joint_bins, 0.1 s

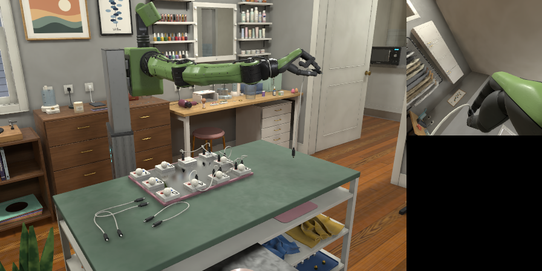R joints 11 87 40 31 72, 475 -809 1296, 80 -40 -45, 49 -1 87, 0, tips 13 36 125, 16 58 126, 6 44 65, -10 42 59. Torso joints 747. Base. Camera -291 -1722 1415, 34 89 -29, 93 -36 -2

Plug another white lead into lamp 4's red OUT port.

130 126 134 116 139 1 128 128 128 128 128 128 128 128 128 128 128 128 128 128 128 128
